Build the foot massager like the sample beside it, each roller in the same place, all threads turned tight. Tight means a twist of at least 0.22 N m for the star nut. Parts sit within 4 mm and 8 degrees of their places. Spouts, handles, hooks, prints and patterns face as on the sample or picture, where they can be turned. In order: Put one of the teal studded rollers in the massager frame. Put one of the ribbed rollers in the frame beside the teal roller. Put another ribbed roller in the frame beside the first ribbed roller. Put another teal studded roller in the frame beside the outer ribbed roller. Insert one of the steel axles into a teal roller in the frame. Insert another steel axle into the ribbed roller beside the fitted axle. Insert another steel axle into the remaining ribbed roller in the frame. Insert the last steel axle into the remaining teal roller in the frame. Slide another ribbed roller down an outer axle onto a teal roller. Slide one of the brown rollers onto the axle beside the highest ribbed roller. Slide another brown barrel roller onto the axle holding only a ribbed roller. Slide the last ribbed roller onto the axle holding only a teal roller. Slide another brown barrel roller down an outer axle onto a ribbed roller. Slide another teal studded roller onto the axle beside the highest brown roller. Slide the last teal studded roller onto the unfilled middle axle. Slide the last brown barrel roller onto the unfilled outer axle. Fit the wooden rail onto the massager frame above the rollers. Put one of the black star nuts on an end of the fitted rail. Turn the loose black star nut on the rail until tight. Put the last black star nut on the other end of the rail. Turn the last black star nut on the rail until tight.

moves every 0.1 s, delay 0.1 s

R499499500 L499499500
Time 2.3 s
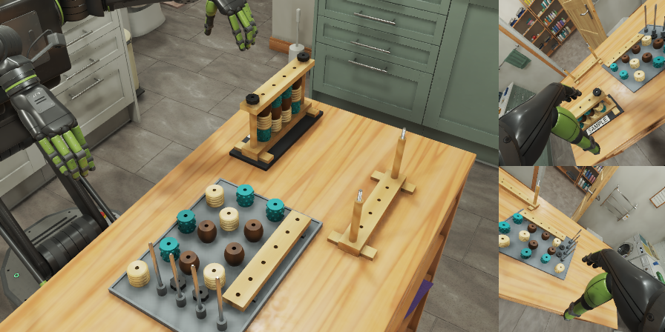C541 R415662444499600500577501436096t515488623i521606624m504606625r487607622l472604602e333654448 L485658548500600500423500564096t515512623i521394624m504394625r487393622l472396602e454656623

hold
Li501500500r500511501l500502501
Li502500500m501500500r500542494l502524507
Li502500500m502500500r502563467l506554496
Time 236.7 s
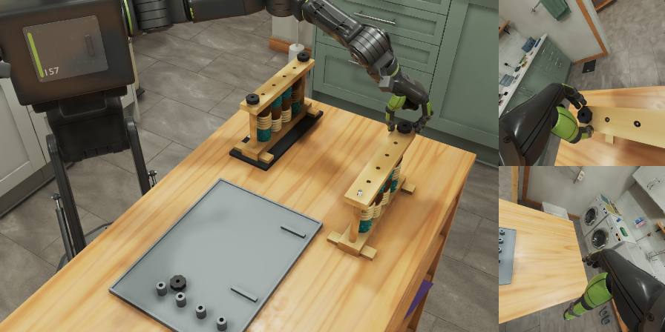C541 R393650402499600501534501406096t515488623i521606624m504606625r487607622l472604602e323642448 L587688498500600500402500480043t515482625i524424626m506424626r490459565l479462558e519635557

L498499501500454500500r500501501
L498499501500461500500
L497499501500471500500
L497498501500485500500
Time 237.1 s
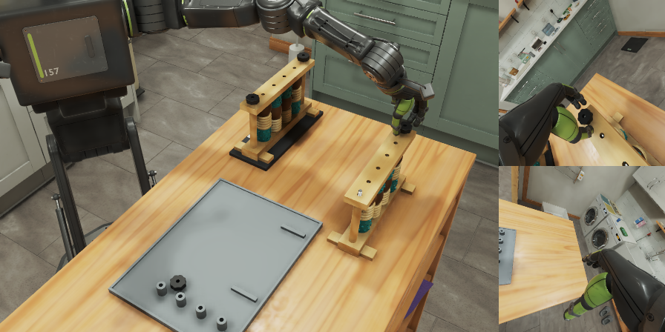C541 R393650402499600501534501406096t515488623i521606624m504606625r487607622l472604602e323642448 L587688498499600500425499433043t515482625i524424626m506424626r490460566l478461559e515635540

hold
hold
hold
L498499501500500500500t500494500i500506500m500505500
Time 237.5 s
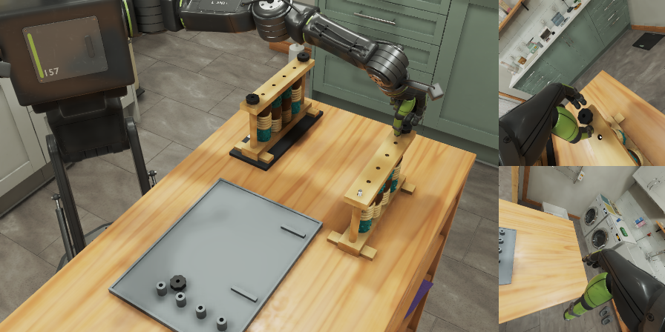C541 R393650403499600500535501406096t515488623i521606624m504606625r487607622l472604602e323642448 L587688498499600499431499428043t515482625i524424626m506424626r490460566l478461559e513637533

L498499500500499500500
Lt500494500i500506500m500505500
Lt500495500i500506500m500506500
Lt500499500i500506500
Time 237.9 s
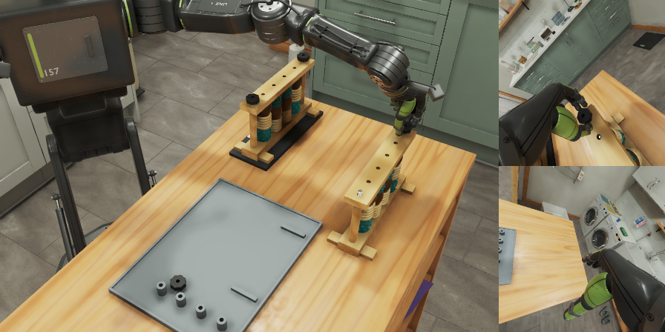C541 R393650402499600501534501406096t515488623i521606624m504606625r487607622l472604602e323642448 L587688497499600500432499427032t515476625i524430626m506429626r490460566l478461559e513637532

Li500506500m501506500
Li499501499m501506499
L498498501500503500500t500496499i499502499m500501499
L497498501500513500500t501488498i499505499m500502499r500500499
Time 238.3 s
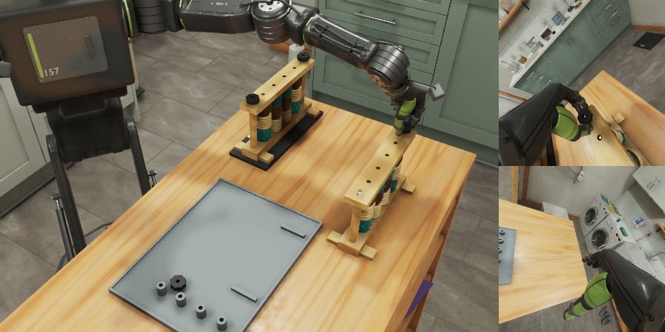C541 R393650403499600501534501406096t515488623i521606624m504606625r487607622l472604602e323642448 L587688498499600500431499427028t515478625i524434625m507435626r490460566l478461559e513637532

L497498501500524499500t501483496i499508499m499505498r500500497l501500497e513489538
L498498502500535500500t501485496i499508498
L498499502500543500500i499509498m500506498r500500497
L498499501500547500500t500485496i499509497m500507497r500500497l501499498
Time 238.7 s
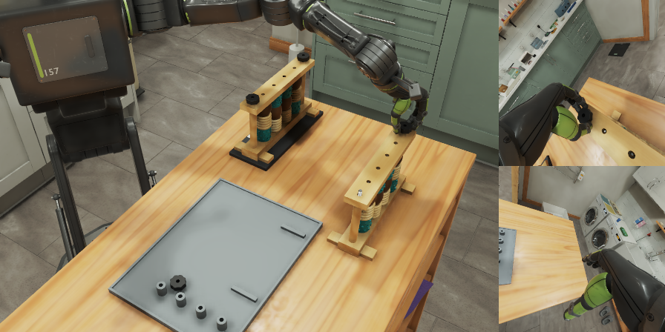C541 R393650403499600501535501406096t515488623i521606624m504606625r487607622l472604602e323642448 L587688498499600500408500460026t516475625i524434626m506434625r490460563l479461557e517634547

L498498501499548500500t499484496i499510497r500500497l501499498
L498498501499548500500t499482495i498511497m500508497r500500497l500500498
L498498501500548500500r500500497l500500498
L498498501500545500500t500482495l500500498
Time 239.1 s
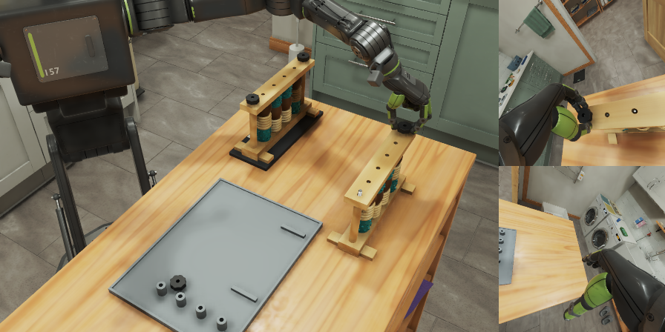C541 R393650403499600501534501406096t515488623i521606624m504606625r487607622l472604602e323642448 L587688497500600500404500529025t515474624i524434626m506434625r491460560l479460554e519638567

L498498501499541500500r500499498l500499498
L498498501499540500500e500499497
L499498501500539500500
L499498501500537500500r499499499l500499499
